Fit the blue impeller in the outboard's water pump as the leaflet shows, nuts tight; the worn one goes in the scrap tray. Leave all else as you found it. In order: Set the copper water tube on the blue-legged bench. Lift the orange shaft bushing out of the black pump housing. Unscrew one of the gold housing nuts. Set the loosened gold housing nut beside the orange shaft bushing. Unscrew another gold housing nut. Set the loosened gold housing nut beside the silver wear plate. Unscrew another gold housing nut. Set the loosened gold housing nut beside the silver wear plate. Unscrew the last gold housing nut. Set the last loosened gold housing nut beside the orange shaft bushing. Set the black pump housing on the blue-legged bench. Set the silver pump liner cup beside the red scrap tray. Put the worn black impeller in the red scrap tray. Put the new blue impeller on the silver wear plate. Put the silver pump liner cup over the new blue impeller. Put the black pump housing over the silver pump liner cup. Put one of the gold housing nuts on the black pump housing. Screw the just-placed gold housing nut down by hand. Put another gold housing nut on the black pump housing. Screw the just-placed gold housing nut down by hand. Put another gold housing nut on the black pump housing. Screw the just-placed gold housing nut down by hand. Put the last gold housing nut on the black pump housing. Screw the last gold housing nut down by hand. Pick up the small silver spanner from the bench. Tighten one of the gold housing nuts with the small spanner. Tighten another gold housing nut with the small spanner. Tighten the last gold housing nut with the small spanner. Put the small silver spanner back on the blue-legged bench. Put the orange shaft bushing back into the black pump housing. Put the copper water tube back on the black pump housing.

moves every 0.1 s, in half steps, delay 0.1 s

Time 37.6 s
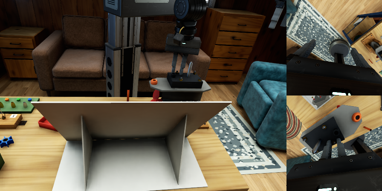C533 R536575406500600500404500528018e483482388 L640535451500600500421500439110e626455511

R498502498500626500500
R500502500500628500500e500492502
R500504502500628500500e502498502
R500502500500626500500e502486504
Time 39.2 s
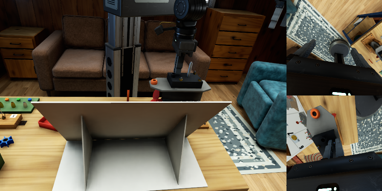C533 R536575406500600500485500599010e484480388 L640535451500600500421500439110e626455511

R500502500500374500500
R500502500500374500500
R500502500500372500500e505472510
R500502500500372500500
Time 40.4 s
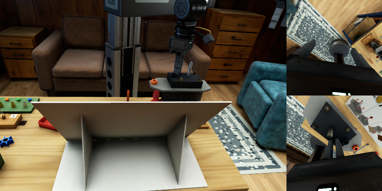C533 R536575406500600500473500404010e487470393 L640535451500600500421500439110e626455511

R498502500500372500500
R498502500500374500500
R498502500500372500500e498498500
R498502500500374500500
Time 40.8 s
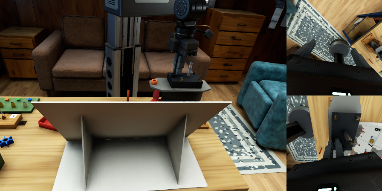C533 R536574406500600500557500418010e487470393 L640535451500600500421500439110e626455511

R498502500500372502500
R498502500500380502510
R498502500500422500508
R500502500500466500500
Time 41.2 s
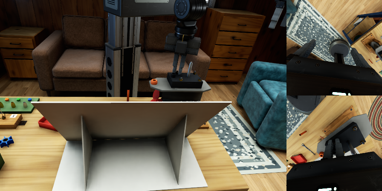C533 R536574406500600500598500479010e488469393 L640535451500600500421500439110e626455511

hold
hold
R500502500
hold
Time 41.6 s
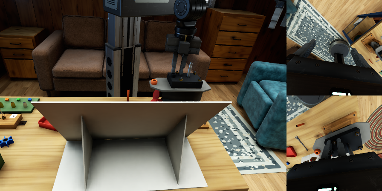C533 R536574406500600500600500494018e488469394 L640535451500600500421500439110e626455511

hold
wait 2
R500502500500550500500
R500502500500598500500
R500502500500624500500
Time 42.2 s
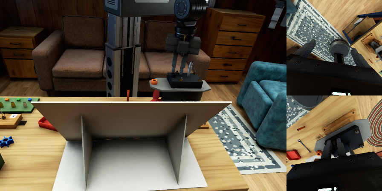C533 R536574406500600500593500464018e487470393 L640535451500600500421500439110e626455511

R498502500500626500500e491512493
R500502500500628500500
R500502502500628500500
R500502500500628500500
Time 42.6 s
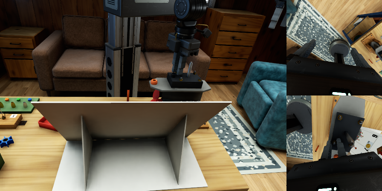C533 R536574406500600500532500405018e486474391 L640535451500600500421500439110e626455511

R500502498500628500500e494510494
R500504500500626500500
R500502500500628500500
R500502502500626500500
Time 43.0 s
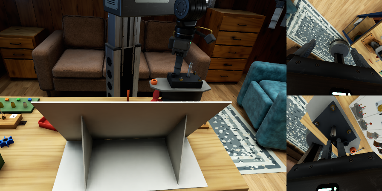C533 R536574406500600500448500414018e484478389 L640535451500600500421500439110e626455511

R500502500500626500500e496510496
R500502500500628500500
R498502500500626500500
R498502500500628502500
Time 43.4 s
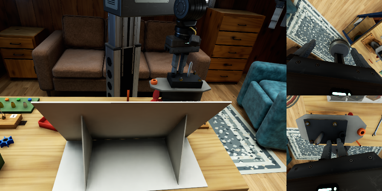C533 R536574406501600500401501485018e483482388 L640535451500600500421500439110e626455511

R500502500500628502500e502492502
R500504500500628500500e502486504
R500502502500626500500
R500502502500626500500e498498500
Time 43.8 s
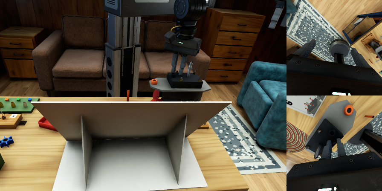C533 R536575406500600500425500566018e483482388 L640535451500600500421500439110e626455511

R500502500500626500500e502488504
R500502500500626500500
R500502500500628500500
R500502500500628500500e498494500
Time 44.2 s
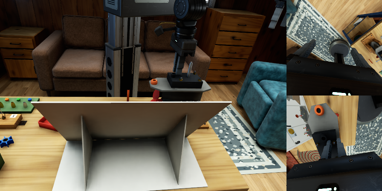C533 R536574406500600500491500600018e483482388 L640535451500600500421500439110e626455511

R500502500500620500483e502484504
R500500500500580500500
hold
hold
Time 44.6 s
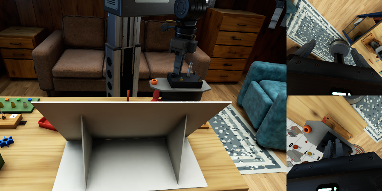C533 R536574406500600500556500583010e483482388 L640535451500600500421500439110e626455511

R500502500500492500500
R500502500500452500500
R500502500500406500500e502478506
R500502500500378500500
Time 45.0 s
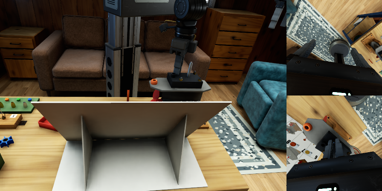C533 R536574406500600500538500593010e484482388 L640535451500600500421500439110e626455511

R500502500500374500500
R500502500500374500500e503472508
R500502500500372500500
R500502500500372500500
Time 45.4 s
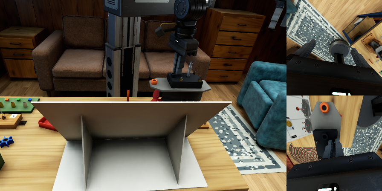C533 R536574406500600500444500583010e485477390 L640535451500600500421500439110e626455511

R500502500498374500500
R500502500500374500500e507474512
R500502500500374500500
R500502500500374500500
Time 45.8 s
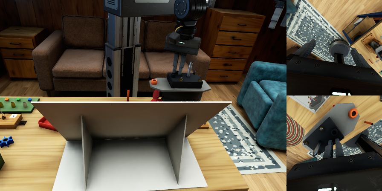C533 R536574406500600500401500511010e486473391 L640535451500600500421500439110e626455511

R500502500500374500500e507474512
R500502500500372500500
R500502500500372500500e500492502
R500502500500372500500
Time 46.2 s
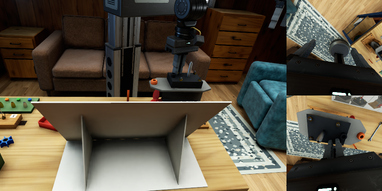C533 R536574406500600500420500439010e487470393 L640535451500600500421500439110e626455511

R500502500500372500500e496498498
R500502500500374498500
R500502500500374498500
R500502500500374500500e494498498
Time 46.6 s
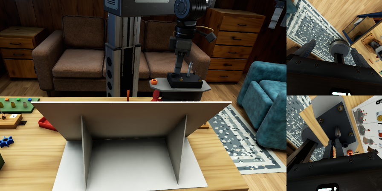C533 R536574406500600500506500400010e487470393 L640535451500600500421500439110e626455511

R500502500500372500500
R500502500500372500500
R500502500500372500500e496498498
R500502500500374500500
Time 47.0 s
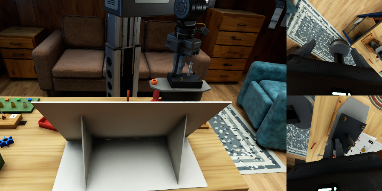C533 R536574406500600500574500433010e487470393 L640535451500600500421500439110e626455511

R500502500500382500510
R500502500500422500508
R500502500500466502500
hold
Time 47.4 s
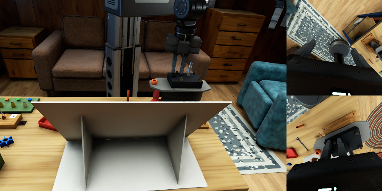C533 R536574406500600500600500493019e488469393 L640535451500600500421500439110e626455511

R498502500500508500500
R498502500500548500500
R498502500500594500500
R500502500500620500500
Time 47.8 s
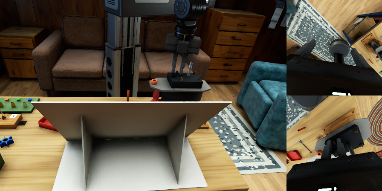C533 R536574406500600500593500464018e487471392 L640535451500600500421500439110e626455511

R500502500500626500500
R500504500500628500500e491512493
R500502500500626500500
R500502500498628500500
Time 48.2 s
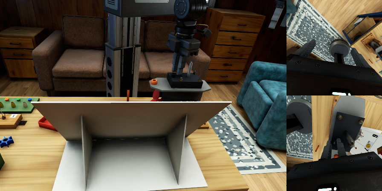C533 R536574406500600500532500405018e485475390 L640535451500600500421500439110e626455511

R500502502500628500500
R500502500500626500500
R500502500500626500500e496508496
R500502500498628500500
